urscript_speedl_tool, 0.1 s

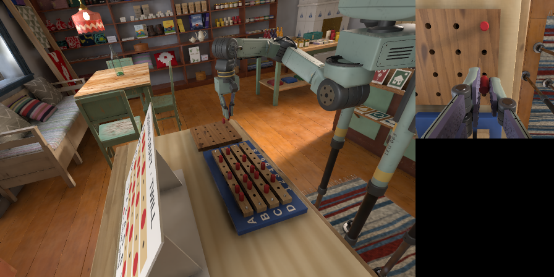R 46 361 746, 0 100 0, 96 0 27, 10. Base. Camera 472, -6 54 84, 99 11 0

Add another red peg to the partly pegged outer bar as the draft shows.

speedl(in_tool([-0.226, 0.000, -0.008, 0.00, 0.00, 0.00]), a=5)
rq_move(255)
set_base([0.000, 0.000, 0.00])
